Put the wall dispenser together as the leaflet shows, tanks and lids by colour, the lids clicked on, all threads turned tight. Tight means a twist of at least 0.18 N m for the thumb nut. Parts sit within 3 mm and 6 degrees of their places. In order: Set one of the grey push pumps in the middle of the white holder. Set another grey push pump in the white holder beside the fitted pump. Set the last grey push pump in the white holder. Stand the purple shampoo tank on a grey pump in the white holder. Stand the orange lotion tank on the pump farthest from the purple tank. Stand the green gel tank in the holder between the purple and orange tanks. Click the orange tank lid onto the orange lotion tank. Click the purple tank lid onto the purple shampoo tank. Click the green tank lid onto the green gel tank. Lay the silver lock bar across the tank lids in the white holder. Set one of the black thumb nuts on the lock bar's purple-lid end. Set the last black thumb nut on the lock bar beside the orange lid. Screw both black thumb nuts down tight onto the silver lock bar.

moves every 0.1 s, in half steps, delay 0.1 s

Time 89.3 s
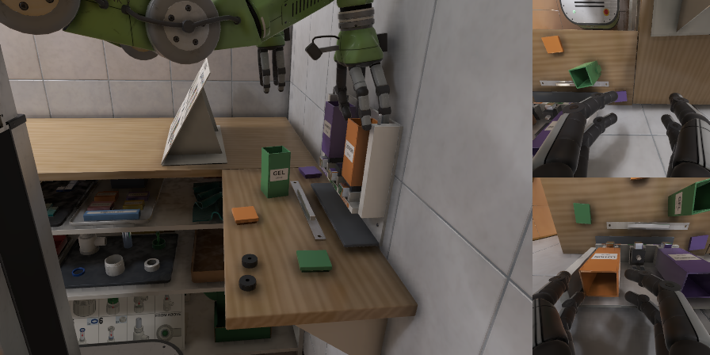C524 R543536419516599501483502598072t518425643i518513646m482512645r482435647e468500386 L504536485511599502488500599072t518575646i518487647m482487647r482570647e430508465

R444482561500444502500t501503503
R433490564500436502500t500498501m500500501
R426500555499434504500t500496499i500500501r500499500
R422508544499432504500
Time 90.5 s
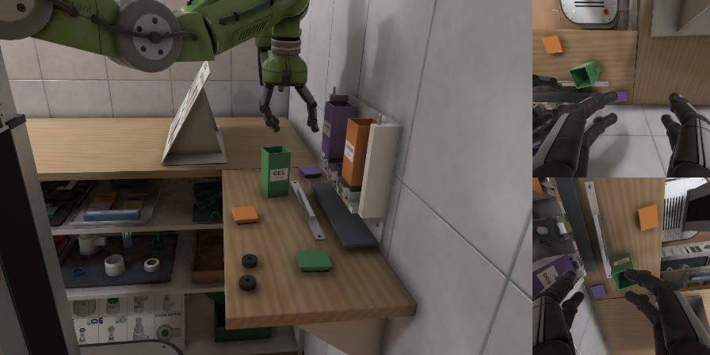C524 R508552450499599511400500492069t518428646i518513647m482513646r482434647e452504391 L503536485511599502488500599072t518575646i518487647m482487647r482570647e430508465

R489546535500460500500
R493532519502476498500
R497516506
R500504500
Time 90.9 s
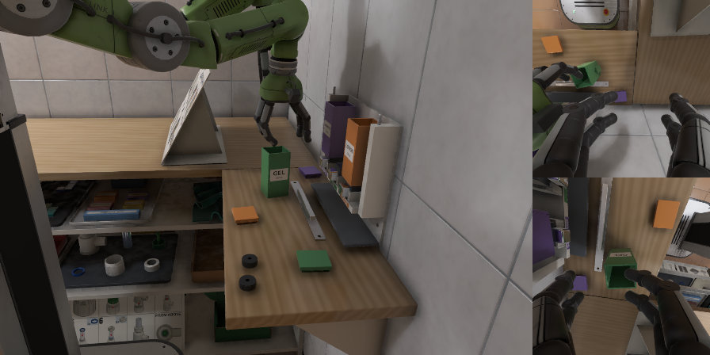C524 R506562457496599510406500465069t518428646i518513647m482513646r482434647e454505396 L503536485511599502488500599072t518575646i518487647m482487647r482570647e430508465

R498498498500500500500
R498498498
hold
Rt500511501i500507500m500508500r500504500
Rt500516503i500509500m500509501r500512502
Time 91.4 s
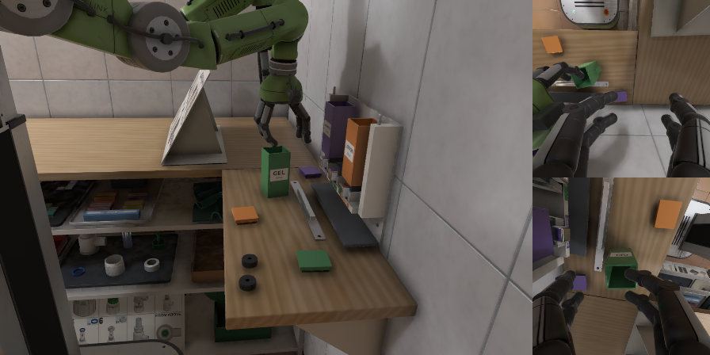C524 R506562457496599510406500465069t518428646i518513647m482513646r482434647e454505396 L503536485511599502488500599072t518575646i518487647m482487647r482570647e430508465

Rt500516502m500509501r500512502
Rt500515501i500510501m500510501r500511502
Rt500512499i500510501m500510501r500508500
Rt500511498i500511500m500510500r500506499
